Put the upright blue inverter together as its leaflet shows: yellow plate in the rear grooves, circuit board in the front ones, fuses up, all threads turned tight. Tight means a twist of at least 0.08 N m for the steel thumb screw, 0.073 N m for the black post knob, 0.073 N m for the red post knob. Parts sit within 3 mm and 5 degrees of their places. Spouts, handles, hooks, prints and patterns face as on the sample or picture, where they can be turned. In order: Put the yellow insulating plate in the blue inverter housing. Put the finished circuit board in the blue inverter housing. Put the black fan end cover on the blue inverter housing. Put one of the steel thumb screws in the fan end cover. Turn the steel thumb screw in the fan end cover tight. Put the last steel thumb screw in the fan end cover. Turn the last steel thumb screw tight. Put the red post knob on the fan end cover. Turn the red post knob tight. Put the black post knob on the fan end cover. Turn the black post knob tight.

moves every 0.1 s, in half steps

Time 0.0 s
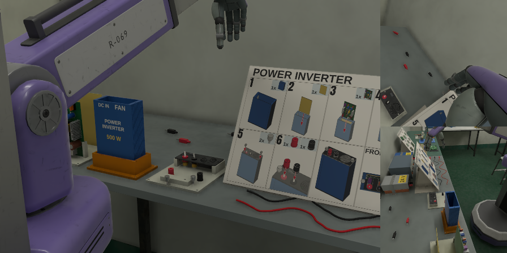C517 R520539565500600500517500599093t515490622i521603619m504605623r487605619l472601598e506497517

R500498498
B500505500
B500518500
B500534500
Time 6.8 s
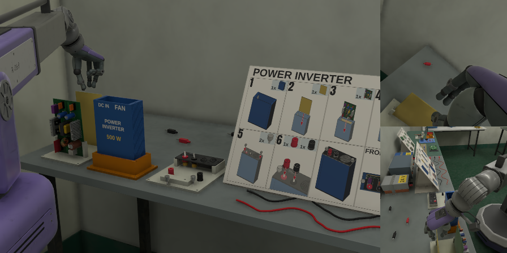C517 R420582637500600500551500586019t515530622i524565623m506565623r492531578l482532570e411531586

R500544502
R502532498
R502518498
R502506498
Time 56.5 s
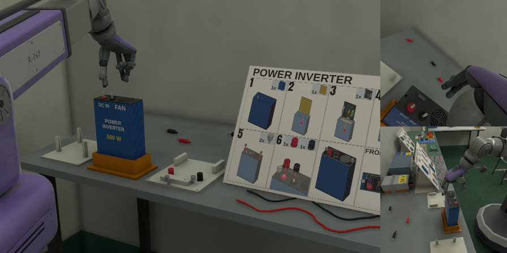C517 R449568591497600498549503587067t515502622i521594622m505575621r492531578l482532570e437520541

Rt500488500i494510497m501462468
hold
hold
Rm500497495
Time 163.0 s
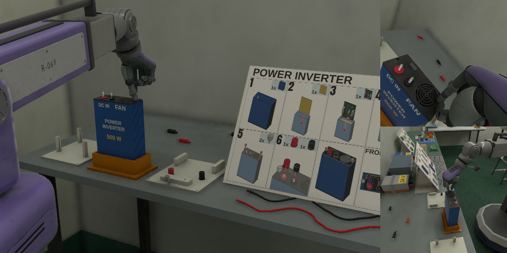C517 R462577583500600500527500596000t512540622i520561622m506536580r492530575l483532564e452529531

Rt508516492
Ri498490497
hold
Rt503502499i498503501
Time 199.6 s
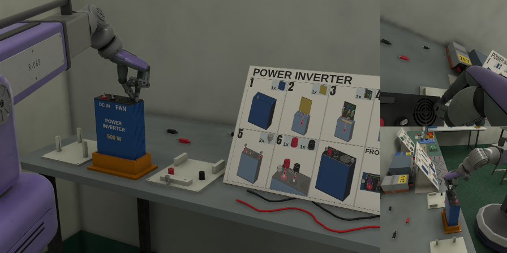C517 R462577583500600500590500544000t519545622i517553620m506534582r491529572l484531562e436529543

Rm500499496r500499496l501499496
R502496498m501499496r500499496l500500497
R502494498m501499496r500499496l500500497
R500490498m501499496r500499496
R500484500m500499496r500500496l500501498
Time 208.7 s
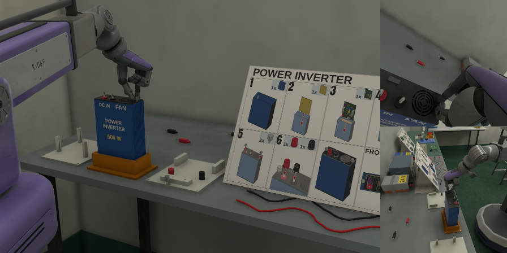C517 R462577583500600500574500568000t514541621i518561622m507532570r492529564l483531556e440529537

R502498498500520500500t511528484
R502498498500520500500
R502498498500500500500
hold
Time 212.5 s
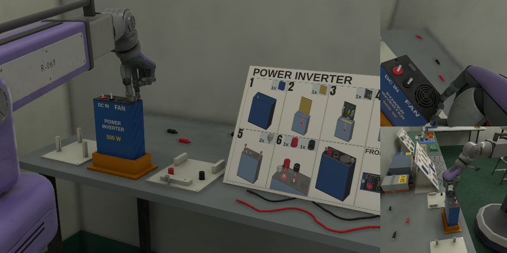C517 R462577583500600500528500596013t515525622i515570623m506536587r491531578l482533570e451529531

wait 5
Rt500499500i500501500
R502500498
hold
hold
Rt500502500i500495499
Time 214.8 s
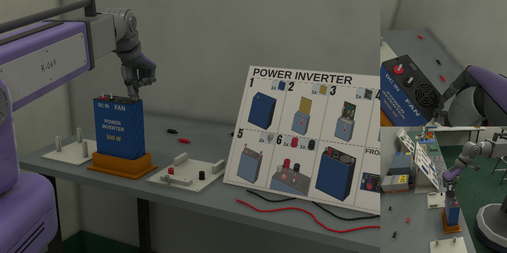C517 R462577583500600500527500596000t515538622i516562622m506536587r491531578l482533570e452529531

Rt504527485i505474490m501498496
Ri505473490m500498496r500499496l502499496
Rt503526486m500498496r500499496l502500496
Rm500498496r500499496l502500496
Rm500498496r500499496l501499496
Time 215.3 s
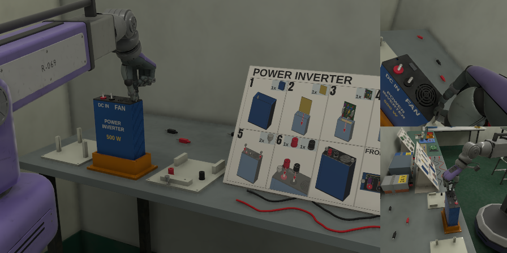C517 R462578583500600500527500596000t516539621i516561622m507534581r492530572l484531563e452529531

Rm500499496r500499496l500499496
Rm500499496r500499496l500499496
Rm500499496r500499496
R500496498500504500500m500499496r500499496l500500498
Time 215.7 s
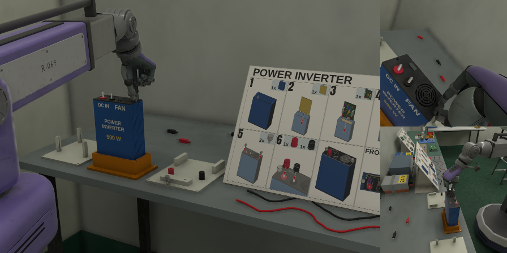C517 R462578583500600500527500596000t516539621i516561622m507533577r492528568l483530558e452529531

R500496498500512500500m500499496r500500496
R500496498500518500500m500499496l500501499
R502496498500520500500
R502496498500520500500m500500497r500501497
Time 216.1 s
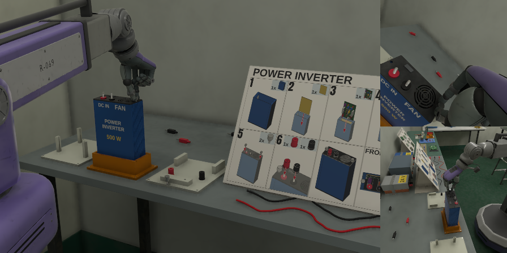C517 R462577583500600500539500592000t514539621i516561622m507532573r492528565l483531557e449529531

R500496498500520500500
R500496498500520500500
R500496498500520498500m500501498
R502498498500520498500
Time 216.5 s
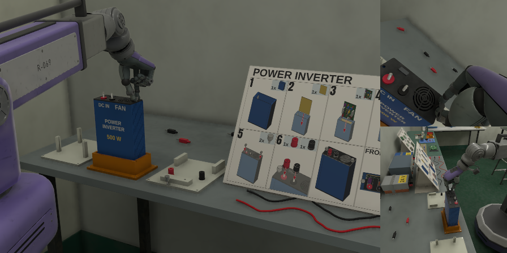C517 R462577583500600500551500586000t513539621i516560622m507533570r492529564l483531556e446529532

R500498498500518500500
R502496498500520500500t508526486
R502496498500520500500
R502496498500520500500
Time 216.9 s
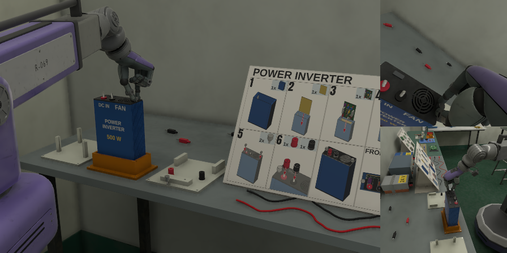C517 R462577583500600500563500578000t512539621i516560622m507533570r492529564l483531556e443529534

R502496496500520500500
R502496498500520500500
R500496498500520500500
R502496498500516500500
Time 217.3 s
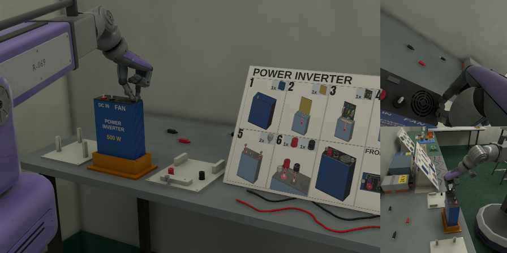C517 R462577583500600500572500569000t511539621i516560622m507533570r492529564l483531556e440529536

R502496496500512500500t511526486
R502496496500510500500
R502496496500508500500
R502496498500506500500
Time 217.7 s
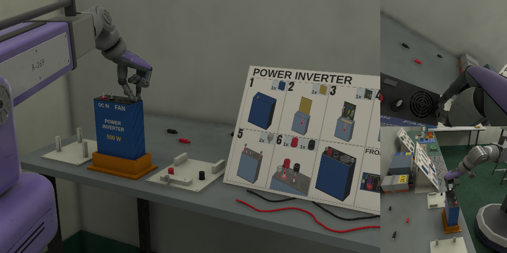C517 R462577583500600500577500564000t512539621i516560622m507533570r492529564l483531556e439529537

R500496498500506500500
R500498498500510500500
R500498498500516500500
R500496498500514500500t511527485i505475490
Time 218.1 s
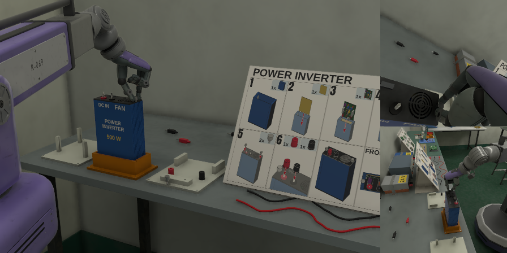C517 R462577583500600500581500558000t513539621i516560622m507533570r492529564l483531556e438529538

hold
hold
Rt510525486i504477491
Rt505513495i502489497r500500499
Rt499500500i499500500r500500501
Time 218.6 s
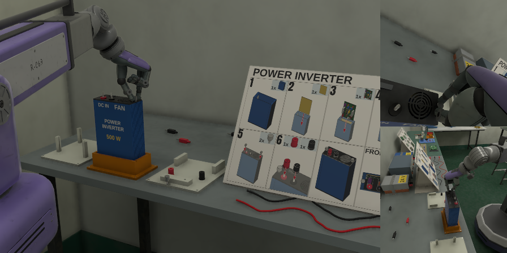C517 R462577583500600500582500557000t513539621i517560622m507533570r492529564l483531556e438529539

Rt500499500i499500500r499500500
Ri499500500r500500499
Rt501500500r500500499
Rt501499500i500501500
Rt501494500i499505501m500500502r500500501l500500501
Rt502488500i499510501m500500506r500501507l500499505
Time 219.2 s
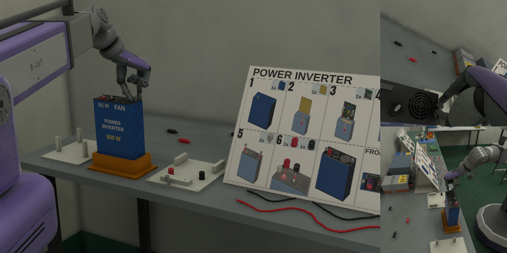C517 R462577583500600500582500557000t513535621i516563622m507533570r492529565l483531557e437529539

Rm500500509r500501506l500500509
Rt501494500i500504500m500502507l500500508
Rm500501505r499501503l499502508
Ri500499500m500501503r499501503
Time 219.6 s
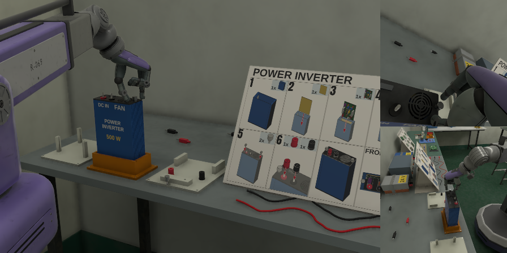C517 R462577583500600500582500557012t514525621i515571623m507534580r492530572l482531566e437529539

Rm500501503r499501503l500501505
Rm500501503r500501503l501501502
Rm500501503l501501502
Rm500501503r500500502
Rm499501503
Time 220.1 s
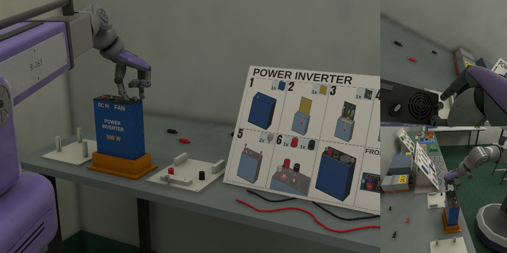C517 R462577583500600500582500557013t514525621i515570623m507535585r491532578l482532570e437529539

R502496498
R502484498500494500500
R502472496500486500500t500501501i500496500
R507470489500476500500i500497500
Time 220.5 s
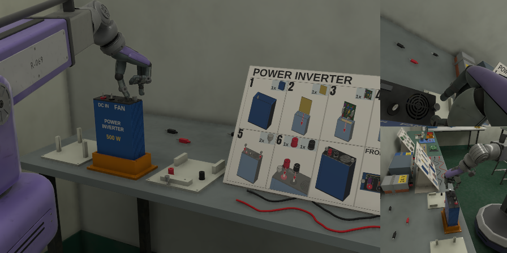C517 R462574582500600500579500562012t514525622i515568623m506536586r491531578l482533570e438527538

R513476481500468500500t501508498i501489498m501500499r500499498l501500499
R520488470500464502500t501502500i500499500m500500501r500500499l500500501
R523496464500460502500t501504499i501497500m500500501l500500501
R525502464500460500500t501513496i502488497m500499498r500499497l501499498
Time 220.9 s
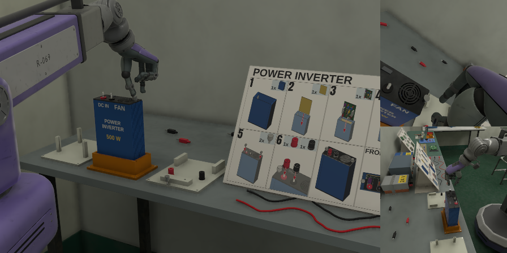C517 R466572577500600500560500580004t515530621i516563622m506536587r491531578l481532570e445525529

R525504464502460500500t503525490i504474492m500498496r500499496l502499496
R525504464502460500500t500496502i499506501m500501501r500500501l501500501
R525506464500460500500t499488504
R522512468500460500500
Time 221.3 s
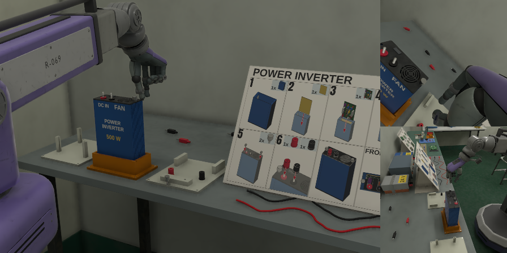C517 R471573570500600500535500594003t515532621i516563622m506536587r492531578l482532570e455526520

R520522472500458500500l500501501
R518532478500460500500
R519540482500460500500
R517546485500460500500
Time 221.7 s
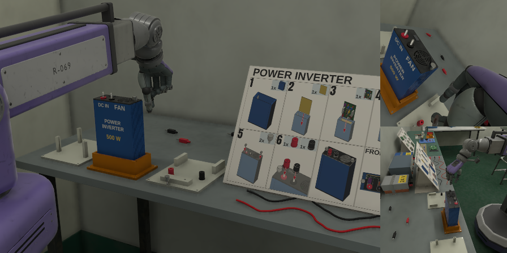C517 R474580566500600501508499600007t515529622i515566623m506537587r491531579l482532570e464531515

R515548487500460500500
R513550487500460500500
R515550487500460500500
R515550487500458500500
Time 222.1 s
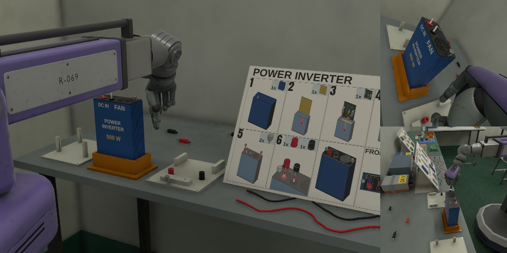C517 R477591564500600501479499598007t515529622i515566623m506537587r491531579l482532570e473539515

R515548487498458500500
R513550487498460500500
R515550487500460500500
R515550487500460500500
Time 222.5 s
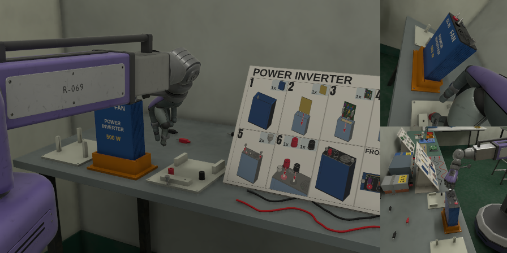C517 R480601561500600500453500588007t515529622i515566623m506537587r491531579l482532570e482548517

R515548487500460500500
R515550487500460500500
R513548489500460500500
R513542489498466500500
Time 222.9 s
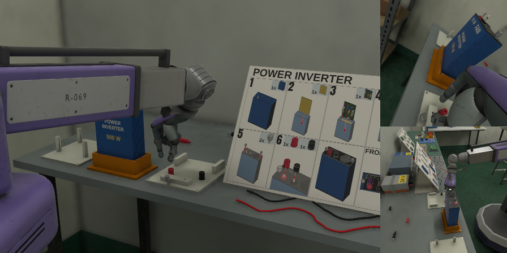C517 R483611559500600501430500572007t515529622i515566623m506537587r491531579l482532570e490557520

R509532491498472500500
R506522494500480500500
R504514496500488500500
hold
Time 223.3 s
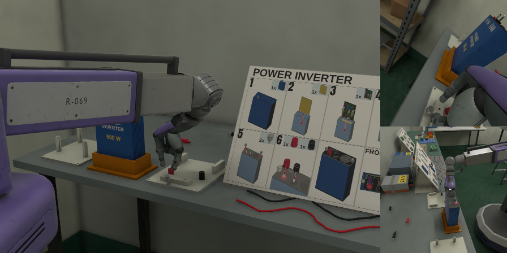C517 R484616558500600500422500562007t515529622i515566623m506537587r491531579l482532570e494561523

hold
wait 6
R498500500
hold
hold
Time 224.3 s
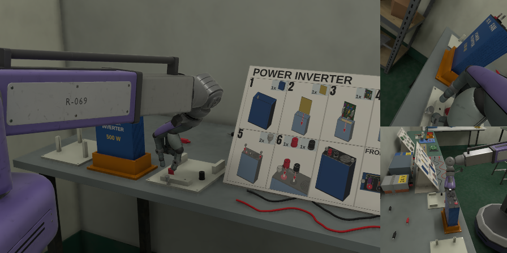C517 R484616558500600500422500563007t515529622i515566623m506537587r491531579l482532570e494562523

hold
R500504496
R498512496
R498520494
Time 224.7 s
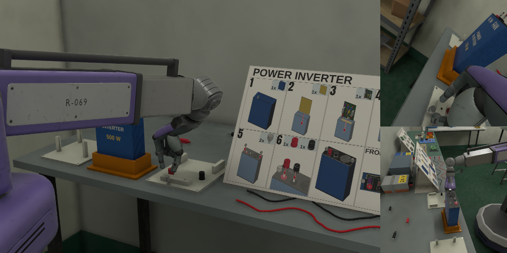C517 R484618558500600500422500563007t515529622i515566623m506537587r491531579l482532570e494563523

R498522494
R498522496
R498518498
R500514500
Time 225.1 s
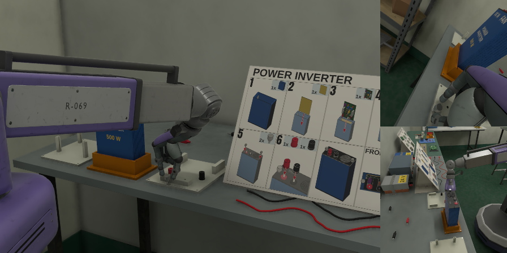C517 R483622557500600500422500563007t515529622i515566623m506537587r491531579l482532570e493566523

R500510498
R500508498
hold
hold
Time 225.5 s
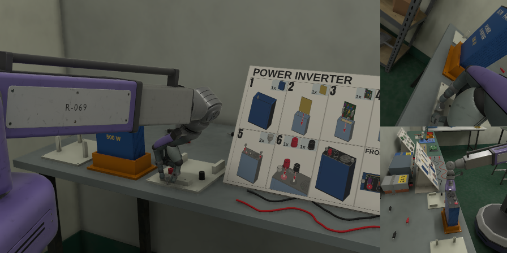C517 R483624557500600500422500563007t515529622i515566623m506537587r491531579l482532570e493568523

R500500500
hold
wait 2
R502496498
Rt500502500i500498500
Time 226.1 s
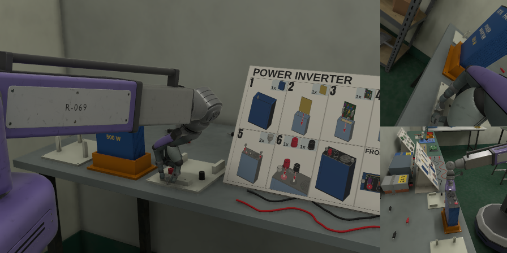C517 R484624557500600500422500563007t515529622i515566623m506537587r491531579l482532570e493568523

Rt500505500i501495499
Rt500505500
Rt500505500i500498500
Rt500504500i499503500
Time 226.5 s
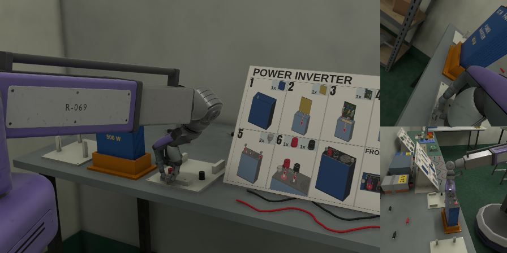C517 R484624557500600500422500563000t515534622i516562622m506537587r491531579l482532570e494568523

Rt500504500
Rt500504500i500498500
Rt500504500i501496499
Rt500501500i500499500
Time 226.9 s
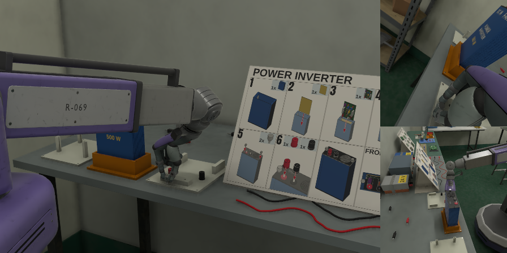C517 R484624557500600500422500563000t515537623i516562622m506537587r491531579l482532570e494568523

Rt500505498i500496499m500499498r500500498l501500499
Rt501506497i501495499m500498496r500499496l501499496
Ri501494499m500498496r500499496
Rm500498496r500499496l501499496
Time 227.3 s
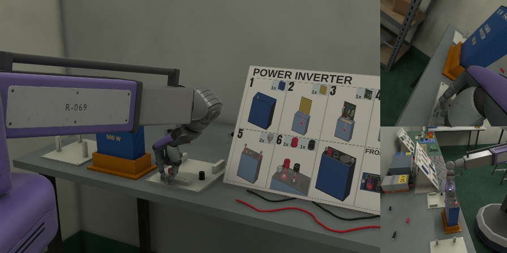C517 R484624557500600500422500563000t515538621i516562622m506535584r492530575l482531567e493568523

Rm501498496r500499496l501499496
Rm501498496r500499496
Rm500499496r500499496l501500497
R500494498
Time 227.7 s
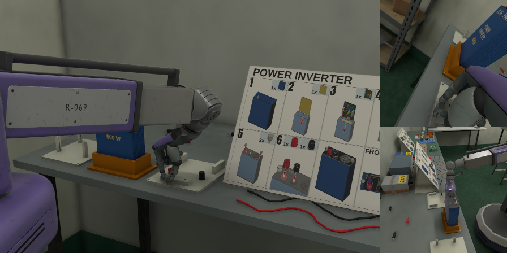C517 R484624557500600500422500563000t515538621i516562622m507533579r492529571l483531562e493568523

R500484498i500496499m500500497r500500497
R498468500
R496450502
R491428509m500500498r500500497
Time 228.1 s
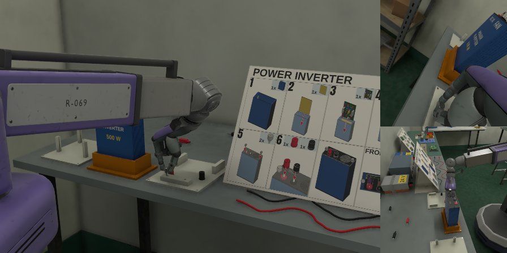C517 R483616558500600500422500563000t516538621i516562622m507533577r492529569l483531561e493563523

R483410515
R476400524
R470392530
R468390533
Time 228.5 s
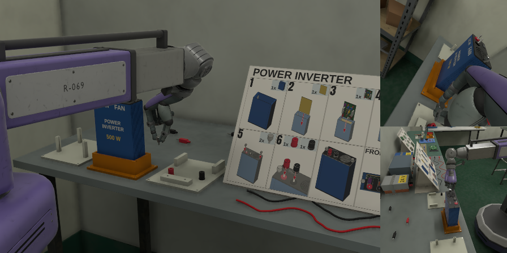C517 R478596563500600500422500563000t516538621i516562622m507533575r492529569l483531561e489547527

R468390533
R468392533
R470402530
R481438518500502502500
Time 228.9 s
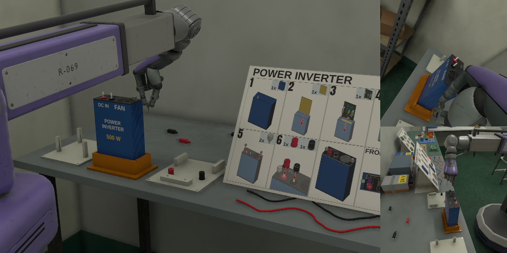C517 R472576569501600500422501563000t516538621i516562622m507533575r492529569l483531561e484529533

R492476505
hold
hold
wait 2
R498496500500504500500
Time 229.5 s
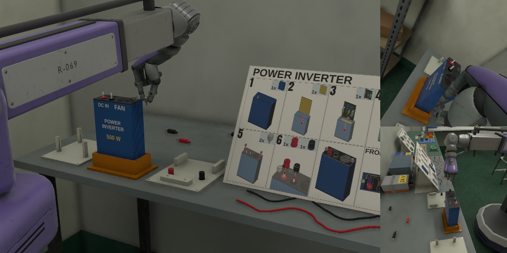C517 R472575570500600500423500563000t516538621i516562622m507533575r492529569l483531561e483527533

R494492502500508500500
R488488505502516500500
R485484507502522500500
R481478510500530500500
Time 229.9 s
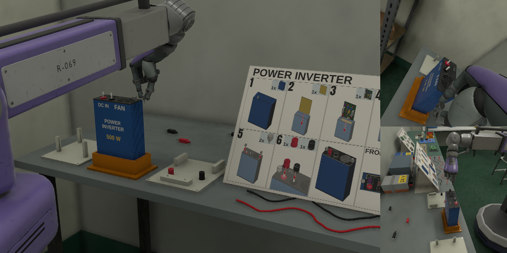C517 R470573571500600500429500571000t516538621i516562622m507533575r492529569l483531561e480525532

R477476512500536500500
R475476514502538500500
R473476514502538500500
R467480519500536500500
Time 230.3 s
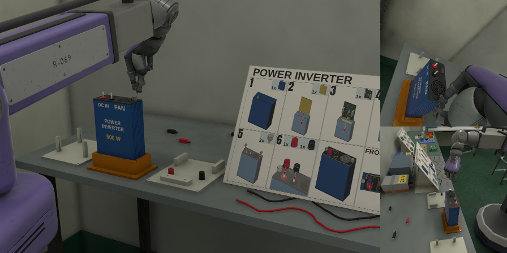C517 R465568574500600500449499586000t516538621i516562622m507533575r492529569l483531561e472522529

R464486525500538498500
R459490533502538498500
R455494538502538500500
R453496540502538500500
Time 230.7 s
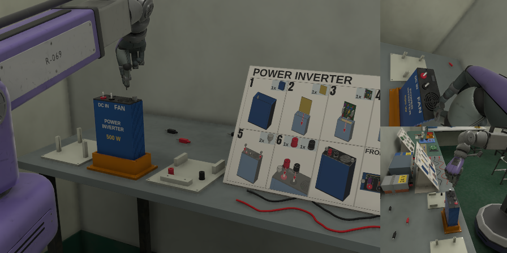C517 R457567581500600500474500597000t516538621i516562622m507533575r492529569l483531561e459520531

R451498540500538500500
R451500540500538500500
R451500540502538500500
R451498542502538500500
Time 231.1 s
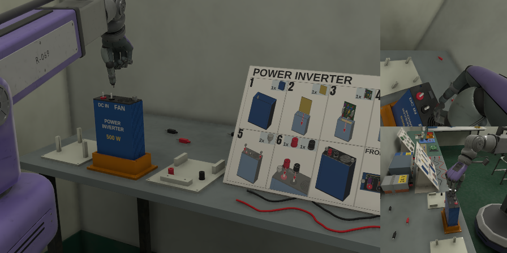C517 R447567589501600500501500600000t516538621i516562622m507533575r492529569l483531561e445520537

R451500540502538500500
R457506536502532500500
R466512527500526500500
R479522516500516500500
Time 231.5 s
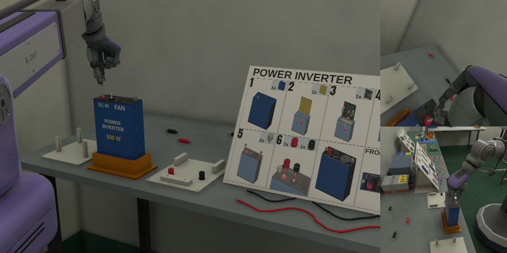C517 R438568597501600500523500597000t516538621i516562622m507533575r492529569l483531561e432521544

R491530507500508500500
R498528500
R502518498
R502508498
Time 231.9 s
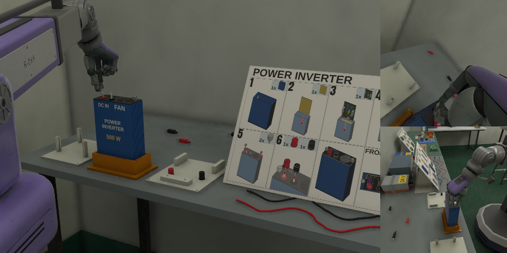C517 R436574598501600500527500596000t516538621i516562622m507533575r492529569l483531561e430526545

R502502498
hold
hold
Rt500504499i501495499
hold
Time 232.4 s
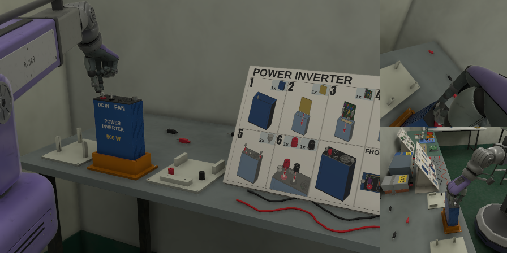C517 R437574598501600500527500596000t515538621i516562622m507533575r492529569l483531561e430526545

hold
hold
hold
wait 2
R504498498
